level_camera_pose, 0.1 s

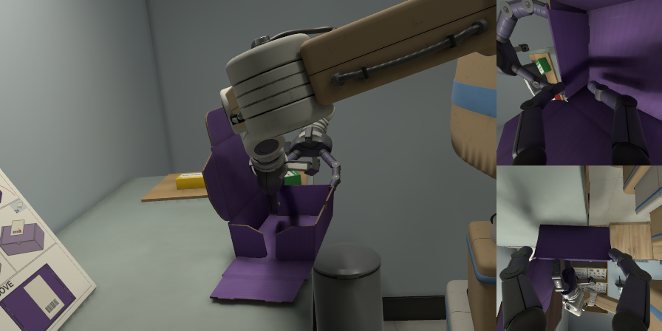R 88 287 944, -26 57 -78, 95 0 -31, 120, tips 0 -81 142, 0 56 146. L 29 287 898, 10 69 72, -23 72 -66, 35, tips 0 22 146, 0 -30 147. Base. Camera 344, -3 24 97, 99 11 0
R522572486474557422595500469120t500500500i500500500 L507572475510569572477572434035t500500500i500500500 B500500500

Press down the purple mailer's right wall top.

R522572486474557422595500469116i500494500 L507577473509574567477567429020i500544484
